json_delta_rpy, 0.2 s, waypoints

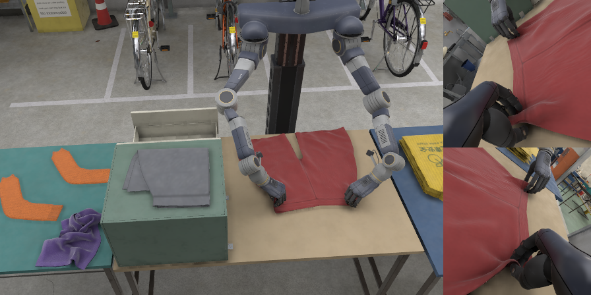R 618 -166 825, 0 0 -100, 25 97 0, 0, tips 15 44 122, 22 57 126, 5 57 125, -13 52 122, -27 54 109. L 636 170 816, 2 -5 -100, -28 96 -5, 28, tips 15 -27 124, 21 -69 125, 4 -70 125, -12 -67 122, -28 -69 109. Base. Camera 1637 -424 2181, -70 3 -71, 6 100 -2

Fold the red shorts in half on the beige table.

{"right": {"position": {"x": -0.3, "y": 0.2, "z": -0.1}, "thumb": {"thumb_x": 2.0, "thumb_y": 14.1, "thumb_z": -6.2}, "index": {"index_x": -1.1, "index_y": -11.4, "index_z": -4.1}, "middle": {"middle_x": -0.7, "middle_y": -3.8, "middle_z": -1.5}, "ring": {"ring_x": 0.1, "ring_y": -0.1, "ring_z": -0.4}, "little": {"little_x": 0.0, "little_y": -0.1, "little_z": 0.0}}, "left": {"position": {"x": -1.4, "y": 3.0, "z": -1.1}, "rotation": {"roll": -0.5, "pitch": 0.2, "yaw": 0.0}, "grip": 0.42, "thumb": {"thumb_x": 0.0, "thumb_y": 8.0, "thumb_z": 0.0}, "index": {"index_x": 0.0, "index_y": -10.0, "index_z": 0.0}, "middle": {"middle_x": 0.0, "middle_y": -9.0, "middle_z": 0.0}, "ring": {"ring_x": 0.0, "ring_y": -7.0, "ring_z": 0.0}, "little": {"little_x": 0.0, "little_y": -7.0, "little_z": 0.0}}, "base": {"forward": -0.5, "left": -0.1, "turn_left": 0.0}}
